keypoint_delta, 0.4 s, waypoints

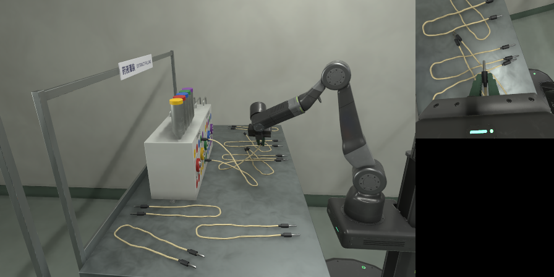R 250 561 1377, 15 87 46, 95 -1 -31, 13. Base. Camera 686, -2 36 93, 100 5 0

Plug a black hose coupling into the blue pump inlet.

R493502509452496498429496526 B500500500
